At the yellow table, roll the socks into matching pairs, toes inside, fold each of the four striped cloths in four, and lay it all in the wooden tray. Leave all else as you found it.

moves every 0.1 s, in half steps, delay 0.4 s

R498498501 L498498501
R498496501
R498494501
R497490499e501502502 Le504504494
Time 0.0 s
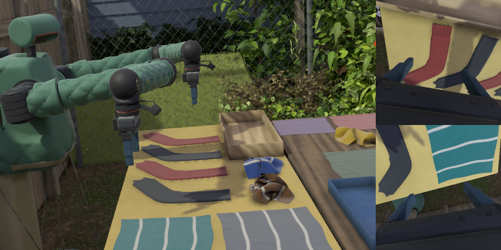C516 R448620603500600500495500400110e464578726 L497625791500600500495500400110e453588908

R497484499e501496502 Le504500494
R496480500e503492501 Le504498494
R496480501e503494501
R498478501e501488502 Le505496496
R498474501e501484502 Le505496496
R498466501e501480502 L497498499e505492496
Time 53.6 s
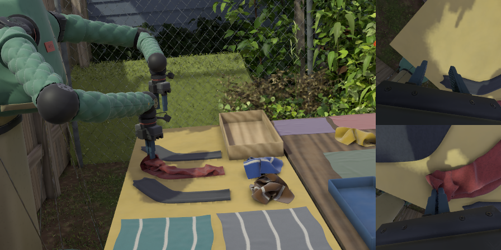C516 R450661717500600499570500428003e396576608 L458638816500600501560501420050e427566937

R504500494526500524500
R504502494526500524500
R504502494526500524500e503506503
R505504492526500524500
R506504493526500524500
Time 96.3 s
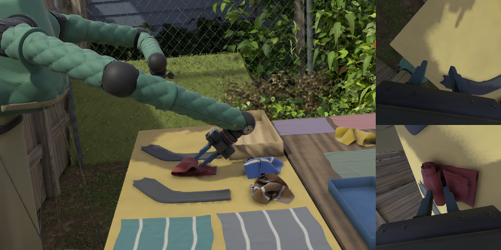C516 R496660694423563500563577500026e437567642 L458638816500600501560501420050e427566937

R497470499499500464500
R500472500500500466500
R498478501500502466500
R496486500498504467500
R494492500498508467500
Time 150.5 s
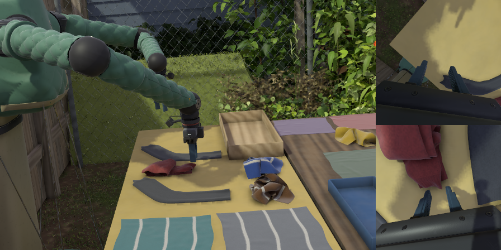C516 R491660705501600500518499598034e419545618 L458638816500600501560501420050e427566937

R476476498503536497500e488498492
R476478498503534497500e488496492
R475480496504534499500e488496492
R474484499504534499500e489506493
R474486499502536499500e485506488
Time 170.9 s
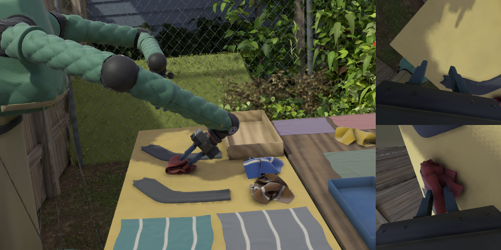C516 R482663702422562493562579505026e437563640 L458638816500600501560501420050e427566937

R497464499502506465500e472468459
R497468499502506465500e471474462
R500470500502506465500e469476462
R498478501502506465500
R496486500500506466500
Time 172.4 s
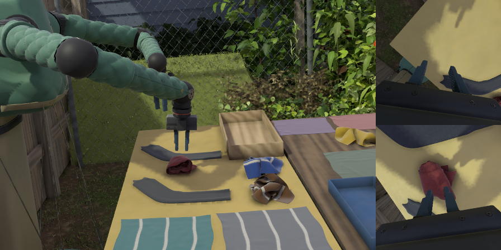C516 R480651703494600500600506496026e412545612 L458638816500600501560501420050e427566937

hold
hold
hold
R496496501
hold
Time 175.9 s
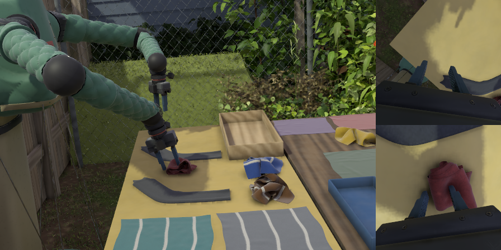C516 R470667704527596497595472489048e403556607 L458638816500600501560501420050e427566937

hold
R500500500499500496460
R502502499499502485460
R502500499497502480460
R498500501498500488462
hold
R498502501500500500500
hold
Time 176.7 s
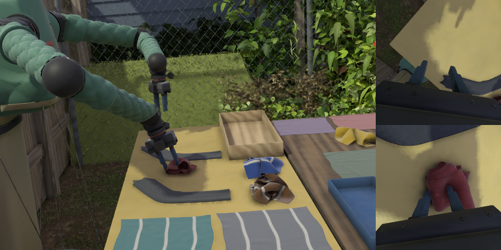C516 R471668704532595496594468488038e402557607 L458638816500600501560501420050e427566937

hold
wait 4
R500482500499500498500
R504462500500500496500
R511440500500500494500
R518428502499500492500
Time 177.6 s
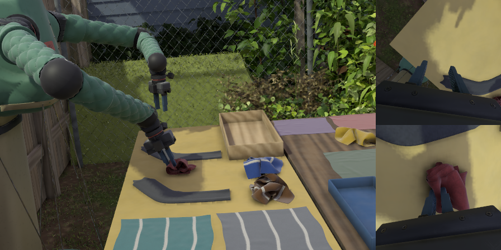C516 R471667704538593495592462489012e401558606 L458638816500600501560501420050e427566937

R525420505498498490500
R531420510498498490500e514468503
R538422516498498490500
R546424521499496492500
R553430527499496492500
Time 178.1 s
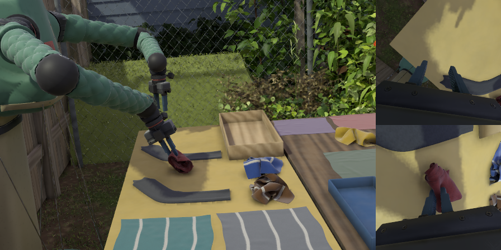C516 R474655705542591495590458489012e399554604 L458638816500600501560501420050e427566937

R555440529498498490500
R555458529499498492500e547484529
R557472528500498494500
R561484531498498494500
R563492532499496496500
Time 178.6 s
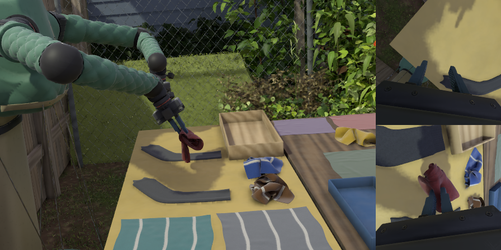C516 R486636710549587496587451492012e403547606 L458638816500600501560501420050e427566937

R568492534
R568492534500498496500
R571492537500498496500e560500552
R574494539500496496500
R576492538
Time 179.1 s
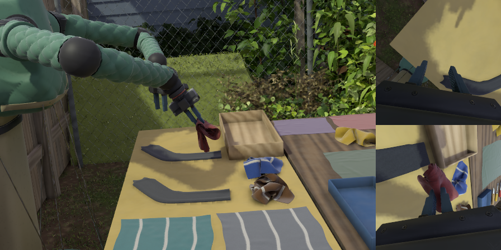C516 R502631717553585496585447494012e414545614 L458638816500600501560501420050e427566937

R575494536
R576496532499498498500
R572498529499496496500e548504555
R571500525
R568504524501496497500
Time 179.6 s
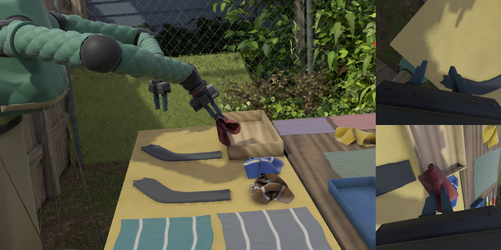C516 R522630727554584497584446496012e427545625 L458638816500600501560501420050e427566937

R568516522
R572522520
R571528519499498498500e544522567
R568530517499496498500
R554524512
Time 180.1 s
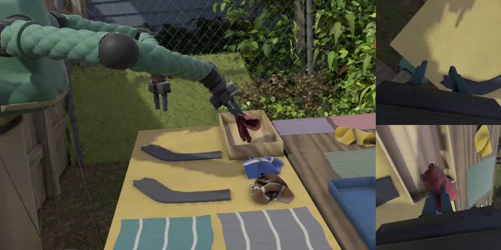C516 R542632735555583499583445498012e438545638 L458638816500600501560501420050e427566937

R534518506
R516506503
hold
hold
R497498497500498500500
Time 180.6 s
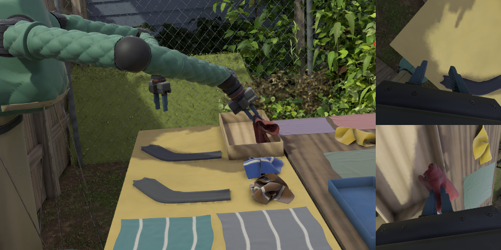C516 R559640740555583500583445500012e446550651 L458638816500600501560501420050e427566937

hold
hold
hold
hold
hold
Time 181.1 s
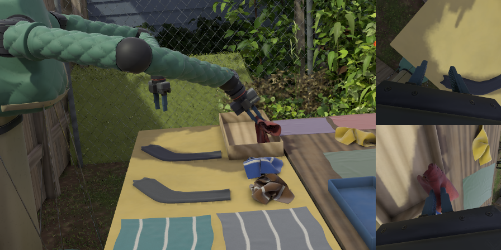C516 R560640740555583500583445500012e447551653 L458638816500600501560501420050e427566937

R499496496
hold
hold
hold
hold
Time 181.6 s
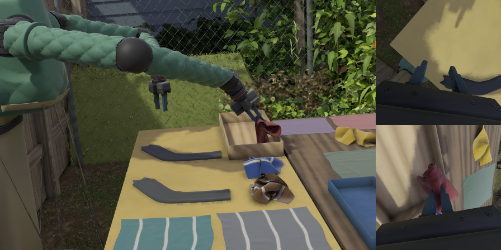C516 R560641740555583500583445500012e447551653 L458638816500600501560501420050e427566937

hold
hold
hold
hold
hold
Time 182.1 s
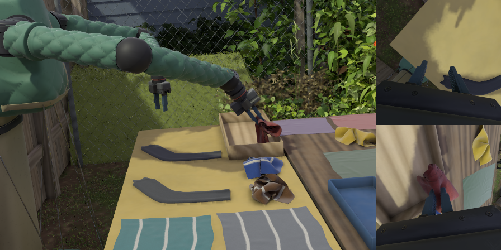C516 R561641740555583500583445500012e447551653 L458638816500600501560501420050e427566937

hold
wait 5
R512504498
R528512494
R536520493
R531524493
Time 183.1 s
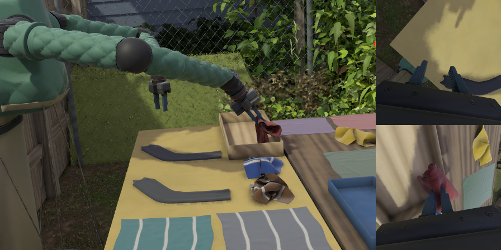C516 R560641740555583500583445500012e447551653 L458638816500600501560501420050e427566937

R513528495500500500500
R494528496
R471526496501500502500e500514506
R454524496500500504500
R450524497501500508500
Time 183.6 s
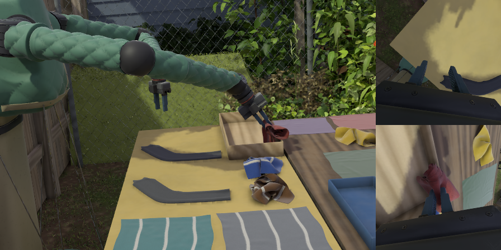C516 R567645739555583500583445500012e449554657 L458638816500600501560501420050e427566937

R455530500500500511500
R459532498500500513500
R461534499500500513500
R465536498500500517500
R471536498501498519500
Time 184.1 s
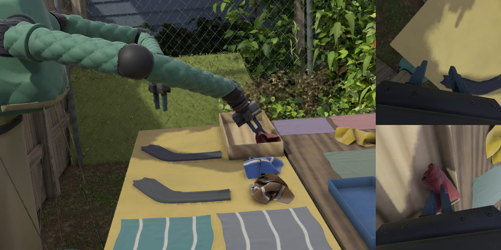C516 R559653738551586500586449500012e448557655 L458638816500600501560501420050e427566937

R478530499499500515500
R485524499500500511500
R491512499500500506500
hold
hold
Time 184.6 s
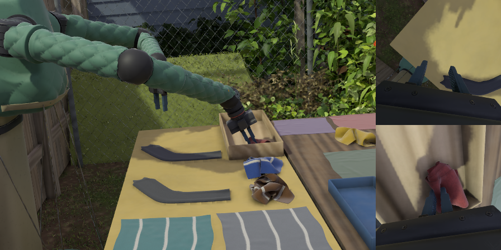C516 R552662738540592500592460500012e447560655 L458638816500600501560501420050e427566937

hold
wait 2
R499498498500500504533
R502496499501500508500e515506529
Re514504527
R499498498
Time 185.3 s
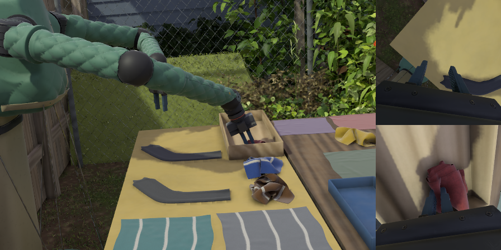C516 R550665738536593500593464500012e447562656 L458638816500600501560501420050e427566937

hold
hold
hold
hold
R496480500500500504500 L497498497500500500494
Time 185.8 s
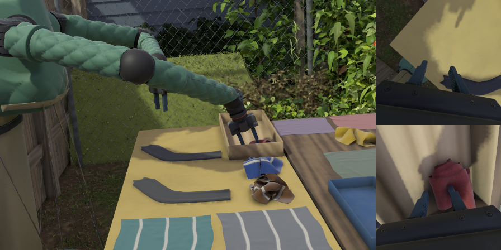C516 R551665738532595500595468500045e448561658 L458638816500600501560501420050e427566937

R493460498498500507500 L495500493499502498500
R487442499500500511500 L493502486
R476438498500500513500 L489504476500502500500
R467444497501500515500 L486506467500504500500
R459456498501502515500e501482497 L482510458
R448464498501504515500 L477514444500504500500
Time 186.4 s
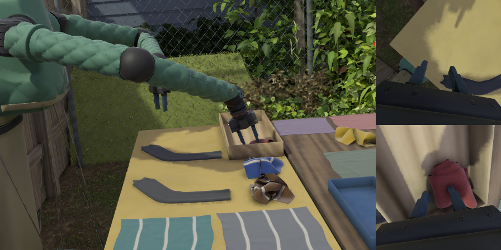C516 R550662738530595500595470500045e448559657 L458638816500600500560500420044e427566937

R438470500501504515500 L473516438500506500500
R434476499500504517500 L471520432500506500500e540528442
R429482499500502517500 L468522431500506500500e540530436
R430498500500502513500 L471524434500504500500e535532438
R423510501500502511500 L469528435499504498500e530538438
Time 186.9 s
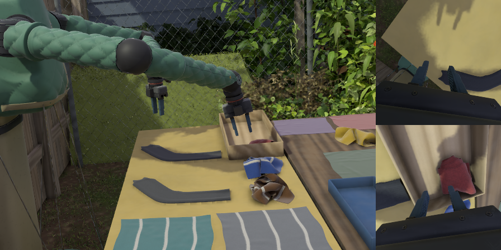C516 R541649738518598500598482499045e447552652 L454641807500600500558500418044e433571929

R425522500500502511500 L473532440499504498500e525536442
R430532502502502510500 L475536445500504500500e522536443
R450540504501502508500 L482538462e512532457
R468546501500502506500 L487544475500502500500e503532473
R484554502500500504500 L496548489e496528484
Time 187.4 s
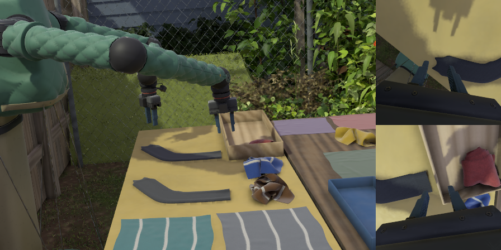C516 R523647738506600500600494496045e443550646 L447648789500600500554500416044e442579914

R490560502 L496552495e494528489
R494554502 L497546497e493524494
R498538501 L497530499e494518496
R498518501 L497514499e497508499
L496504501
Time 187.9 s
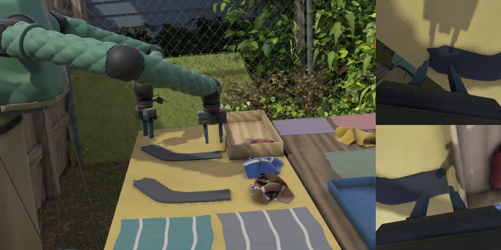C516 R512659738500600500600500495045e441556644 L444659780500600500552500414044e445587904

L498498501
hold
hold
hold
R499498503
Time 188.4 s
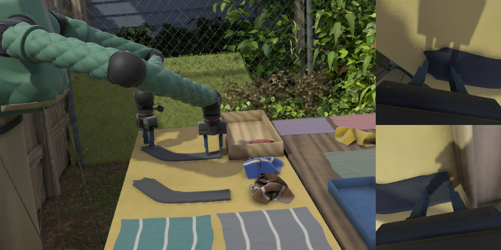C516 R512668738499600500600501495045e441560646 L443667779500600500552500414044e444591903

R500498504 L499498503
hold
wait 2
R498498501
R498500501 L498500501
R498502501 L498504501
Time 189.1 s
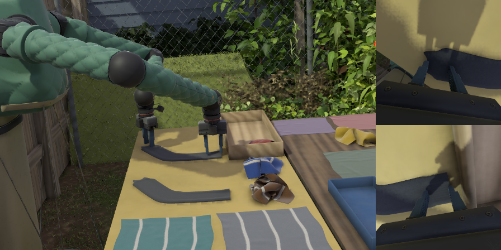C516 R512668738499600500600501495045e442561646 L444667780500600500552500414044e444591903

R498504501 L498504501
R498504501 L498504501
R498504501 L498502501
R498502501 L498504501
R498502501
R497502499 L498502501
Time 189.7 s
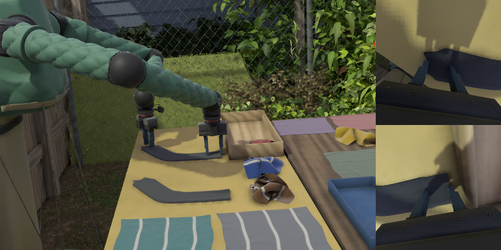C516 R512669738499600500600501495045e442561647 L444668779500600500552500414044e444591903

hold
R498502501
hold
hold
R494502500500500500490 L501498497500500500460
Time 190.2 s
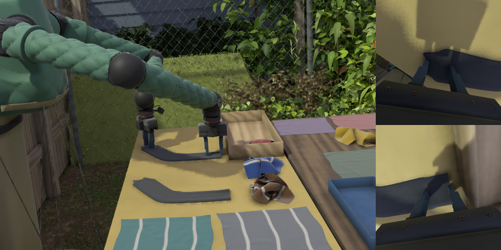C516 R512670738500600500600500495045e442562647 L444669780500600500552500414044e443592903

R487502500500500500490 L504498492500500500460
R481502501500500500490 L506498487500500500460
R479502501500500500490 L505500485500500500490
R483502500500500500490 L504500488500500500494
R490502502500500500490 L502502495
R494504502500500500490 L500504500
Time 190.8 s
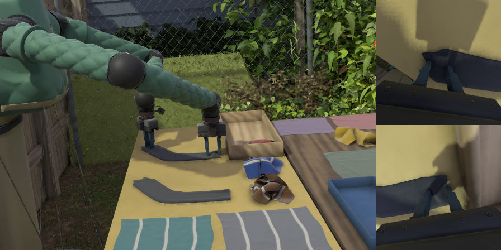C516 R511670739500600500600500495035e441562646 L444670779500600500552500414035e444592902

R496504501501500502490 L498504501498500501495
R496502501501500502490
R498502501498500501492
R498504501498500501493
hold
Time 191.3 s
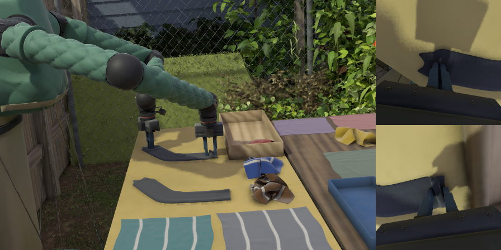C516 R508670739501600500600499495016e440562645 L445670776500600500552500414000e444593900

hold
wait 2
L497494499501502497540
L497488499501502497540
L497490499500500500540
L497492499
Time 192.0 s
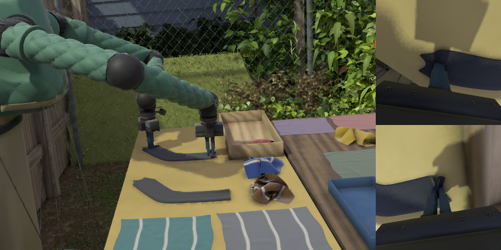C516 R508670739500600500600500495007e441562645 L445670776500600500552500414000e444593900

hold
hold
hold
L498506501
L496510500
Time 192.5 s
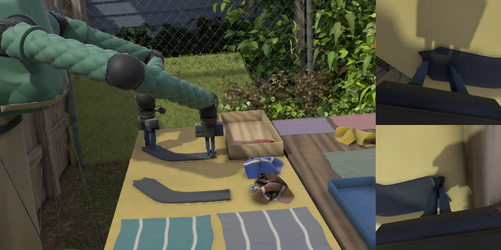C516 R508670739500600500600500495007e441562645 L445669776500600500551500414046e445592900

L496508500
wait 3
L498502501
hold
L498502501
L498504501
hold
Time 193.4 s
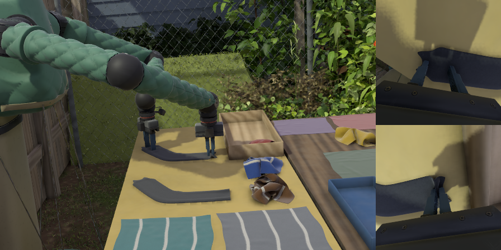C516 R508670739500600500600500495007e441562645 L445670776500600500551500414046e444593899

hold
L500502500502500499490
L501502497502500499490
L502504495500500500490
L500504496500500500490
L500502496500500500490
L499502498500500500490
L498504501500500500490
L496504501500500500491
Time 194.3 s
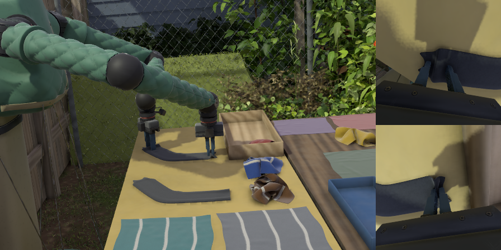C516 R508670739500600500600500495007e441562645 L446670775500600500551500414028e445593899

L497502503500500500492
hold
L496504501501500502495
hold
hold
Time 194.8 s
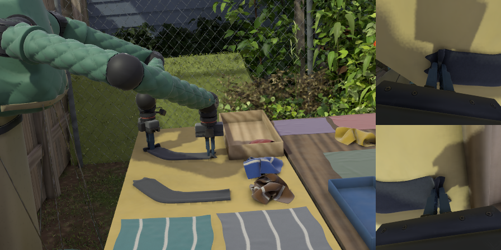C516 R508670739500600500600500495007e441562645 L446670774501600500551500414007e445594898

R496500500 L498500501
R494496500 L497496499
hold
hold
hold
hold
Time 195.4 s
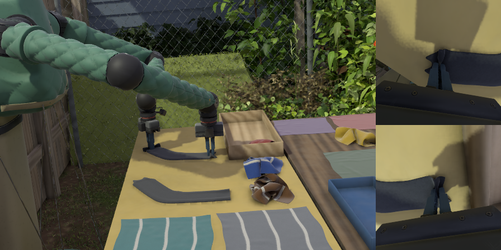C516 R508670739500600500600500495006e440562645 L446670774500600500551500414004e445594898

hold
R498498501499500498495 L496498501
hold
hold
hold
hold
